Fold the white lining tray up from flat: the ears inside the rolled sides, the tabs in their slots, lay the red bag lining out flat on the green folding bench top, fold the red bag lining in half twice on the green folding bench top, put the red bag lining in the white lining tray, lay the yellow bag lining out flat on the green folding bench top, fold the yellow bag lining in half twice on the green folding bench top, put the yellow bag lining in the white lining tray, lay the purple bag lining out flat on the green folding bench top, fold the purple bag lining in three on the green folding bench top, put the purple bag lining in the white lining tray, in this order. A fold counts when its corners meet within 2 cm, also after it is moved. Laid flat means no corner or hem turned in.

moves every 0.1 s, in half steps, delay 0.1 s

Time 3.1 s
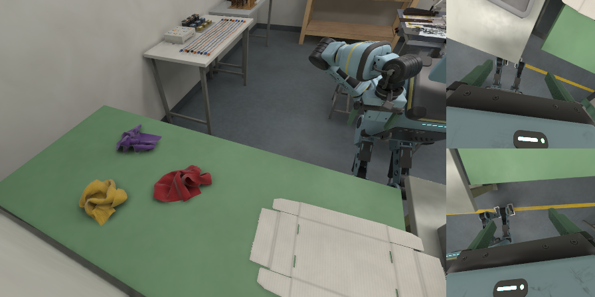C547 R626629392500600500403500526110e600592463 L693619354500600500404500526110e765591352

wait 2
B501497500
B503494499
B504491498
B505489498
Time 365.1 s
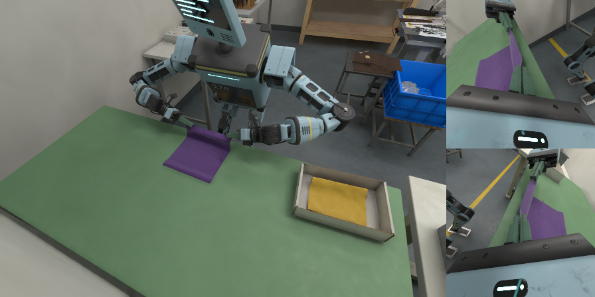C547 R455664444585537463488445418002e370651532 L497662423417537541555555563002e617643424

R461440427565530441500e503498462 L464442421587472487500
R461454424571528447500e503494456 L464458421587474478500e456498465
R462472428576526453500e503488453 L464474424584476470500e454488463
R465496434580526466500e500478453 L468496431578476460500e454480466
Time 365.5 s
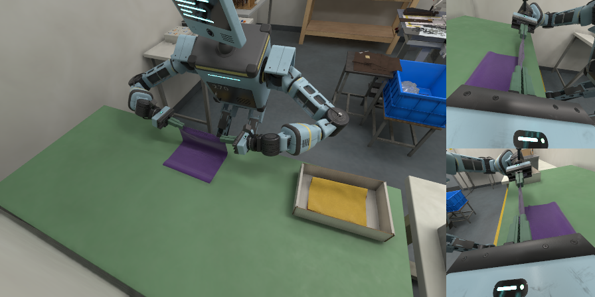C547 R447653429588521458457501410002e371651525 L490652407412521542543498590002e609644418

R468516437584526473500e500468450 L469516435572476451500e453476465
R469530438587528481500e500460448 L472532438568474444500e451468466
R469540441587530487500e503456445 L472540438564472440500e449460466
R473546445585532494500e506454442 L476546443556468437500
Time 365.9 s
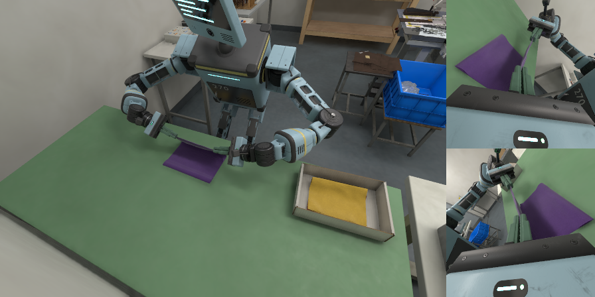C547 R440658414584534458446564445002e372643511 L482657392415534540510435576002e596637409

R475552450581534498500e510456441 L480552447550466436500
R477558455572534501500e514464442 L483558453544466442500
R480562461565534502500e517472448 L486562459537468449500
R484554471549528503500e517482457 L490552469527472461500
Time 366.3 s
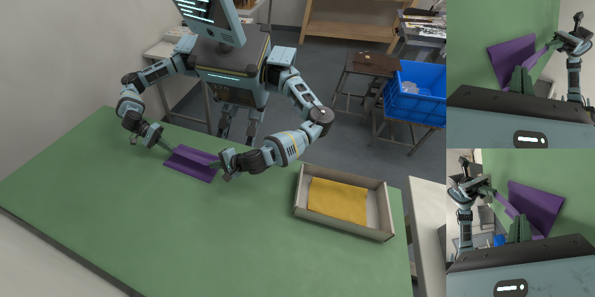C547 R435670404575555463441581500002e375636499 L478669382425555536463420547002e584630403

R489536480532520502500e514488471 L495536477518480472500
R493520490516510502500 L500518489509490486500
R496508498 L502506496
R497502503501500501500 L503502500
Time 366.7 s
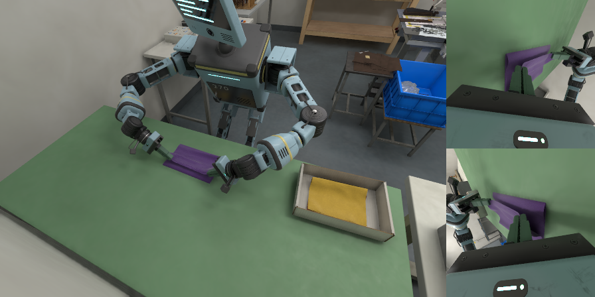C547 R434675401571561465441579517002e377634495 L476674379429561535450421536002e579629402

hold
R496502501501500501500 L503502500500498497500
R489506500506504503500 L496504496502496493500
R482508495513508505500 L487508493503494489500
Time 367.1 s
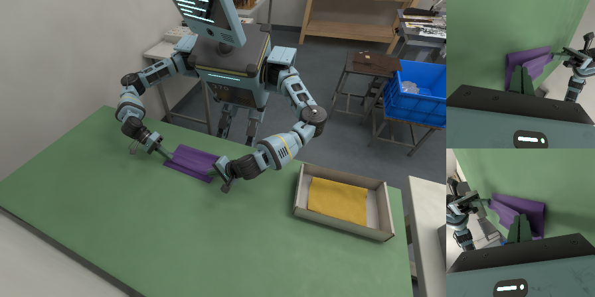C547 R434676401570562466440578520002e377634494 L476675379430563534447422535002e578628402

R476510489514508506500 L485510487503492486500
R476512484514508506500 L485512481503492486500
R483508488 L489508486502494490500
R490502493503502503514 L495502491500498494514
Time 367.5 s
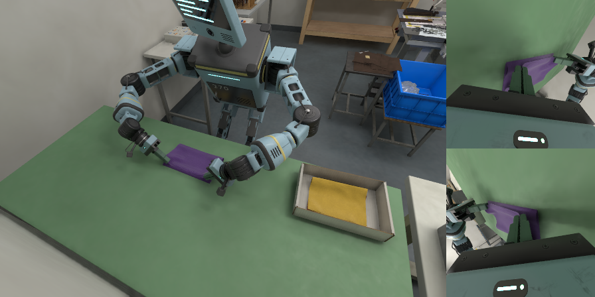C547 R430678398567567468439574530002e379633491 L472677376434568533439426530002e572627401

R496494498 L503494497
R498492504500500500506 L506492500499500501511
R485492514500500500500 L518492496
R471490522 L534490490
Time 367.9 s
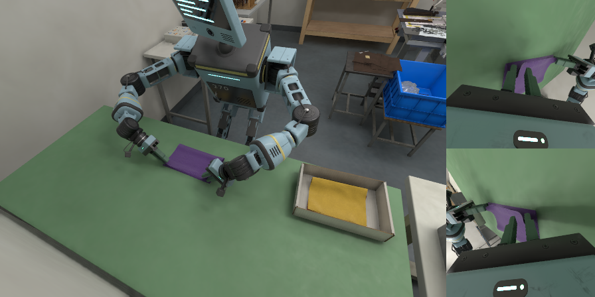C547 R429677398566568468439573530018e379632491 L473676375434568532439427530018e572626401

R465472524 L541472488
R467456523e482474525 L537454490
R477448516 L526448492
R487452510 L514454495e508474500
